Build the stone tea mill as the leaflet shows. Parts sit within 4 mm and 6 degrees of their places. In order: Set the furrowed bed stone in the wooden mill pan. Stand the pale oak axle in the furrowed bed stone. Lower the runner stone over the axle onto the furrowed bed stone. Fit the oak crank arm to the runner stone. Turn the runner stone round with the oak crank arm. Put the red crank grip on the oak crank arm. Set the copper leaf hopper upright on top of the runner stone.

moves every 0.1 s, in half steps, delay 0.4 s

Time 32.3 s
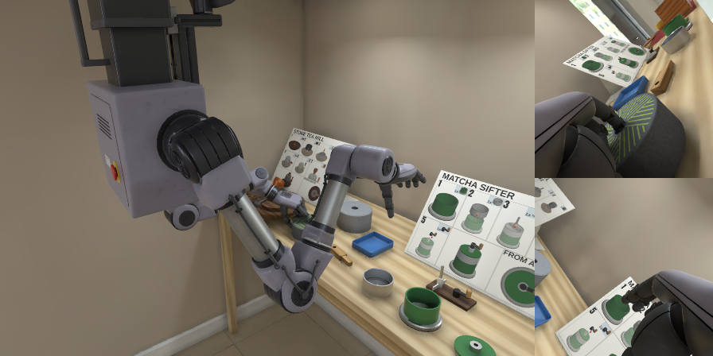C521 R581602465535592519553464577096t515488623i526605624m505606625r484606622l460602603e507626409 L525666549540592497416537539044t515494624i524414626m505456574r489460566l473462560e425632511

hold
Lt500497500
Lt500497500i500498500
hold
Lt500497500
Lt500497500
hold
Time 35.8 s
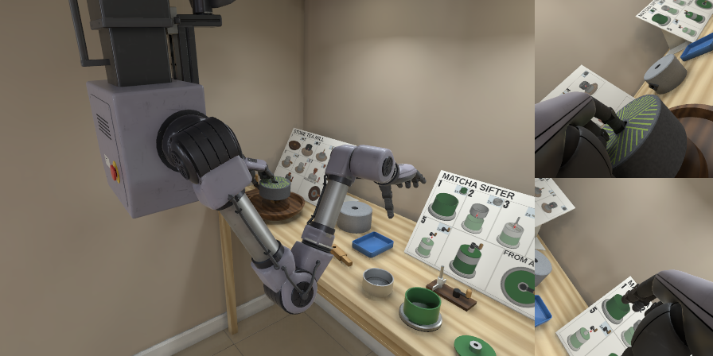C521 R581602464535592519553464577096t515488623i526605624m505606625r484606622l460602603e507626408 L493644595535593510406535501030t505484623i523422626m505455563r488457555l472460551e389619546

L501498503498500492500
L499516506495502490500
L496526507495500490500
L497522505496500491500
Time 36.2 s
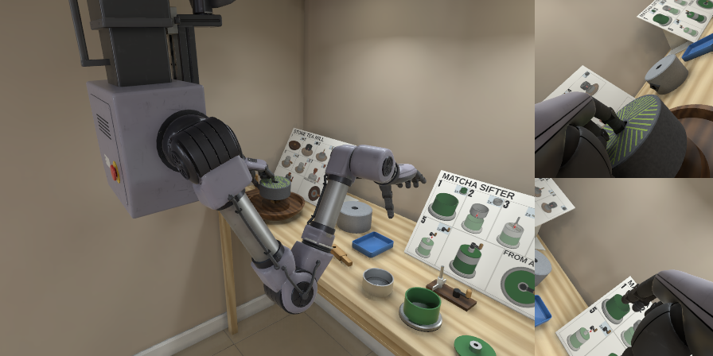C521 R581602464535592519553464577096t515488623i526605624m505606625r484606622l460602603e507626408 L494644595536593511407536501030t505483623i523421626m505455563r488457555l472460551e389619546

L501514503
L502508504
L501504503499500495500
L501504503
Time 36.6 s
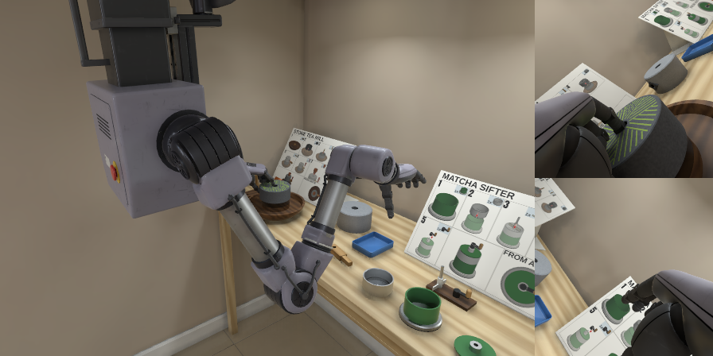C521 R581602464535592519553464577096t515488623i526605624m505606625r484606622l460602603e507626408 L493650596539592508408539500030t505484623i523422626m505455563r488457555l472460551e388619545

L499502502
hold
hold
hold
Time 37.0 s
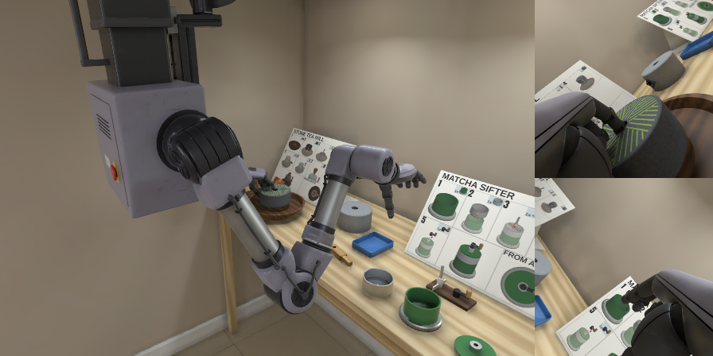C521 R581602464535592519553464577096t515488623i526605624m505606625r484606622l460602603e507626408 L493654596540591508408540500030t505484623i523422626m505455563r488457555l472460551e389620544

L502502501500500500500t507476496i498523495
Lt500501500i500501500
L501500503i500499500
Li500499500
Lt500498500i500498500
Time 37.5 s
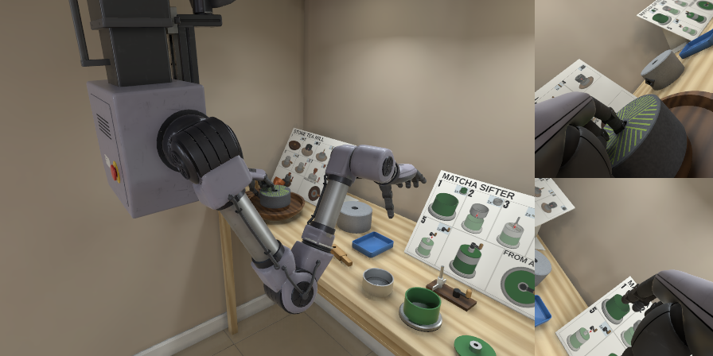C521 R581602464535592519553464577096t515488623i526605624m505606625r484606622l460602603e507626408 L493655596540591508408540500030t504483623i523422626m505455563r488457555l472460551e389621544

L498502499t500499500
L498486499t501503500i501495500m500500501r500500501
L500468500t507507500i501491500m500501505r500502505l500501504
L499452502t510508501m500502507r500501505
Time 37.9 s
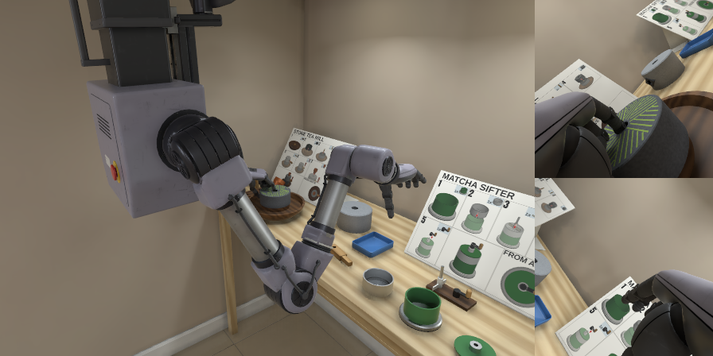C521 R581602464535592519553464577096t515488623i526605624m505606625r484606622l460602603e507626408 L494655596540591508408540500035t504488623i523420626m505455563r488457555l472460551e390621543

L500444500t508504501i500497500m500502508r500501505l500501504
L500452500t504499501i500501500m500500506r500501505l500501504
L500464500t502497500i500503500m500499504r500501505l500501504
L500482500i500503500r500501504
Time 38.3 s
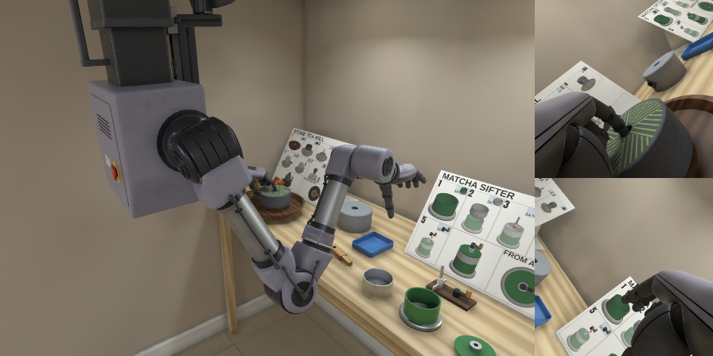C521 R581602464535592519553464577096t515488623i526605624m505606625r484606622l460602603e507626408 L494652596540591508408540500040t506490623i524415626m505456564r488457557l472460552e389620544

L500494500i500503500m500500502l500501502
Lm500500501
hold
L500498504i500501500
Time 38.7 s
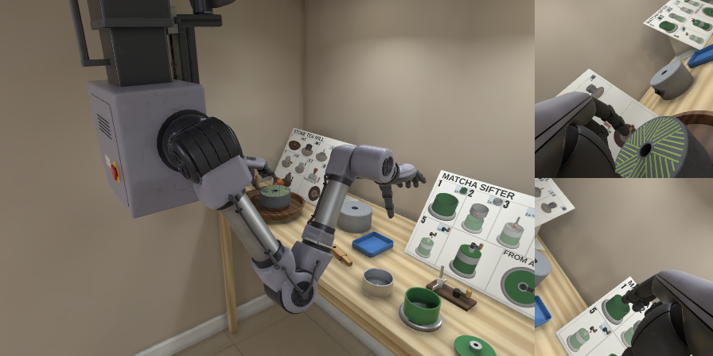C521 R581602464535592519553464577096t515488623i526605624m505606625r484606622l460602603e507626408 L494642596540591508408540500043t514493624i524412626m505457573r489459564l473462558e386617548

L496490523504498505500t500496500i499505500
L490482548508496510500t500493500i499508500
L486480578514494515500t500491500i499505500
L481484601518494520500t500497500i499505500
L481492613519492523500t500498500i499504500
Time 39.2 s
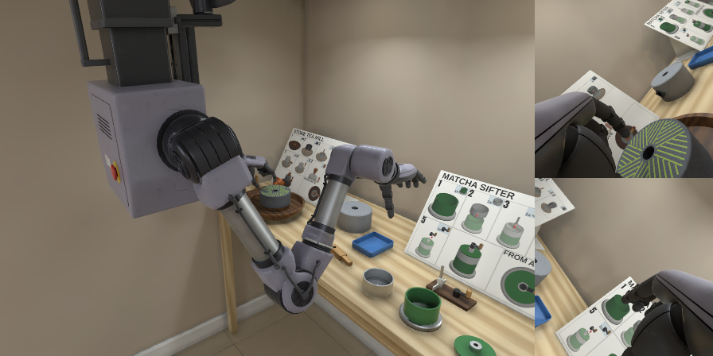C521 R581602464535592519553464577096t515488623i526605624m505606625r484606622l460602603e507626408 L494641596540591508408540500041t515492624i524415626m505456574r489460566l473463559e386616549

L480498619520492526500t500499500
L479506620521490527500t500501500i500501500
L478512618524490526500t500493499i499508498m500500499r500500499l500500499
L480522611522492525500t500499500i500500499m500500501r500500501l500499500
